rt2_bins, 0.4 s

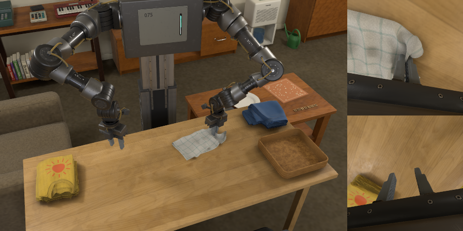R 425 -267 982, -5 7 -100, 61 80 2, 40. L 247 243 793, 1 -2 -100, -36 93 -2, 4. Base. Camera 1520 -247 2037, -75 16 -64, 21 98 0

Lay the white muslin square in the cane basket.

0 128 128 128 128 128 128 162 134 124 147 130 128 129 255 128 128 128
